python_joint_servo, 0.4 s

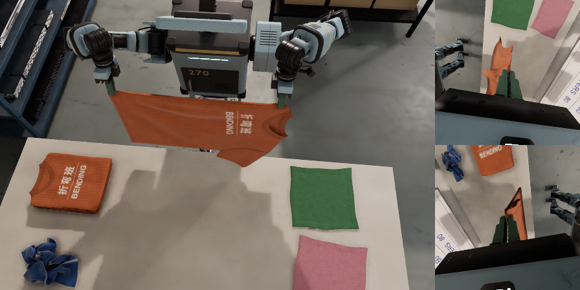R joints 145 58 -89 102 -68 113 -41, 372 -327 1372, 26 -1 -97, -96 1 -26, 5. L joints -5 132 49 102 127 -92 130, 379 300 1372, 27 0 -96, 96 -1 27, 4. Torso joints 509. Base. Camera 1093 173 2418, -45 -7 -89, -10 99 -3
right.servo_j([2.527, 1.010, -1.546, 1.780, -1.184, 1.968, -0.713])
right.gripper.move(0.005)
left.servo_j([-0.094, 2.312, 0.861, 1.775, 2.218, -1.600, 2.269])
left.gripper.move(0.004)
torso.move(0.509)
base.move(0.000, 0.000, 0.000)

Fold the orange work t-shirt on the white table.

right.servo_j([2.626, 1.091, -1.566, 1.928, -1.037, 2.012, -0.608])
right.gripper.move(0.006)
left.servo_j([0.054, 2.238, 0.820, 1.931, 2.294, -1.662, 2.338])
left.gripper.move(0.000)
torso.move(0.507)
